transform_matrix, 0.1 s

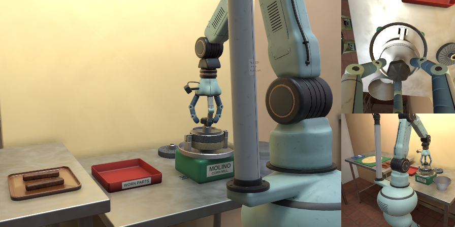R 358 14 999, -1 0 -100, 93 -38 0, 57, tips 0 -36 146, 32 18 147, -32 18 147. Base. Camera -623 664 1232, 87 -45 -18, -46 -89 1
matrix: 0.378 0.926 -0.005 0.358 0.926 -0.378 -0.001 0.014 -0.003 -0.005 -1.000 0.999; gripper: 0.057; thumb: 0.000 -0.036 0.146; index: 0.032 0.018 0.147; middle: -0.032 0.018 0.147
base: 0.000 0.000 0.000

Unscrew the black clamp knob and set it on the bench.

matrix: 0.786 0.619 -0.004 0.358 0.619 -0.786 -0.004 0.014 -0.006 0.001 -1.000 0.999; thumb: 0.000 -0.037 0.146; index: 0.033 0.019 0.147; middle: -0.032 0.019 0.147
